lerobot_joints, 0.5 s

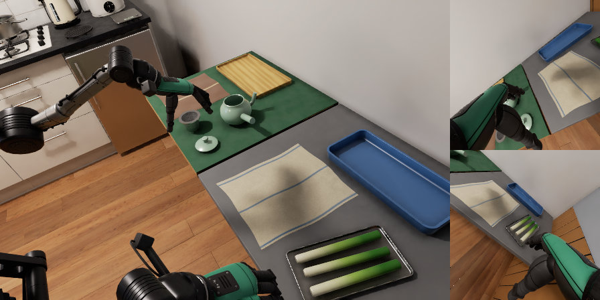R joints -3 37 -4 114 27 -67 19, 446 -302 146, 0 0 -100, 100 0 0, 96, tips 15 -12 123, 21 106 124, 4 106 125, -13 107 122, -28 104 102. L joints 37 15 -28 90 13 -83 27, 582 126 236, 0 0 -100, -100 0 0, 96, tips 15 12 123, 21 -106 124, 4 -106 125, -13 -107 122, -28 -104 102. Torso joints 402. Base. Camera 400 -521 692, 28 69 -66, 85 -51 -17
{"right_j1.pos": -3.4, "right_j2.pos": 37.4, "right_j3.pos": -3.8, "right_j4.pos": 113.7, "right_j5.pos": 26.7, "right_j6.pos": -67.3, "right_j7.pos": 18.5, "right_grip.pos": 100, "right_thumb_x.pos": 14.9, "right_thumb_y.pos": -12.0, "right_thumb_z.pos": 123.1, "right_index_x.pos": 21.1, "right_index_y.pos": 105.6, "right_index_z.pos": 124.2, "right_middle_x.pos": 3.9, "right_middle_y.pos": 106.3, "right_middle_z.pos": 125.3, "right_ring_x.pos": -12.6, "right_ring_y.pos": 106.7, "right_ring_z.pos": 121.6, "right_little_x.pos": -28.2, "right_little_y.pos": 104.3, "right_little_z.pos": 102.2, "left_j1.pos": 37.3, "left_j2.pos": 14.8, "left_j3.pos": -28.1, "left_j4.pos": 89.8, "left_j5.pos": 12.9, "left_j6.pos": -82.6, "left_j7.pos": 27.3, "left_grip.pos": 100, "left_thumb_x.pos": 15.0, "left_thumb_y.pos": 12.0, "left_thumb_z.pos": 123.1, "left_index_x.pos": 21.1, "left_index_y.pos": -105.7, "left_index_z.pos": 124.2, "left_middle_x.pos": 4.0, "left_middle_y.pos": -106.2, "left_middle_z.pos": 125.3, "left_ring_x.pos": -12.6, "left_ring_y.pos": -106.9, "left_ring_z.pos": 121.5, "left_little_x.pos": -28.2, "left_little_y.pos": -104.4, "left_little_z.pos": 102.2, "t1.pos": 402.0, "forward.pos": 0.0, "left.pos": 0.0, "turn_left.pos": 0.0}

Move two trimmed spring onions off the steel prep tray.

{"right_j1.pos": -3.4, "right_j2.pos": 37.5, "right_j3.pos": -3.7, "right_j4.pos": 113.7, "right_j5.pos": 26.8, "right_j6.pos": -67.3, "right_j7.pos": 18.5, "right_grip.pos": 100, "right_thumb_x.pos": 14.9, "right_thumb_y.pos": -12.0, "right_thumb_z.pos": 123.1, "right_index_x.pos": 21.1, "right_index_y.pos": 105.6, "right_index_z.pos": 124.3, "right_middle_x.pos": 3.9, "right_middle_y.pos": 106.3, "right_middle_z.pos": 125.3, "right_ring_x.pos": -12.6, "right_ring_y.pos": 106.7, "right_ring_z.pos": 121.6, "right_little_x.pos": -28.2, "right_little_y.pos": 104.3, "right_little_z.pos": 102.2, "left_j1.pos": 37.3, "left_j2.pos": 14.8, "left_j3.pos": -28.1, "left_j4.pos": 89.9, "left_j5.pos": 13.0, "left_j6.pos": -82.7, "left_j7.pos": 27.3, "left_grip.pos": 100, "left_thumb_x.pos": 15.0, "left_thumb_y.pos": 12.0, "left_thumb_z.pos": 123.1, "left_index_x.pos": 21.1, "left_index_y.pos": -105.7, "left_index_z.pos": 124.2, "left_middle_x.pos": 4.0, "left_middle_y.pos": -106.2, "left_middle_z.pos": 125.3, "left_ring_x.pos": -12.6, "left_ring_y.pos": -106.9, "left_ring_z.pos": 121.5, "left_little_x.pos": -28.2, "left_little_y.pos": -104.4, "left_little_z.pos": 102.2, "t1.pos": 402.0, "forward.pos": 84.4, "left.pos": 46.5, "turn_left.pos": -1.8}
